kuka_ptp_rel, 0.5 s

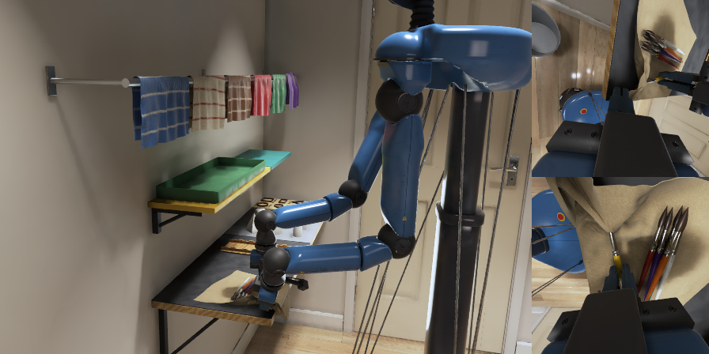R joints -36 18 67 1 -84 -66, 452 59 779, -1 2 -100, 98 20 0, 10. L joints 20 -9 96 33 -83 -20, 413 205 797, 25 -49 -83, -2 -86 50, 3. Torso joints 738. Base. Camera 106 1441 1468, 24 -95 -22, -97 -25 2

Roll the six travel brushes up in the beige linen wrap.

R: GRIP(0.0)
L: PTP_REL {A1 1.06, A2 0.26, A3 -0.54, A4 0.06, A5 -0.34, A6 -1.05}
L: GRIP(0.0)
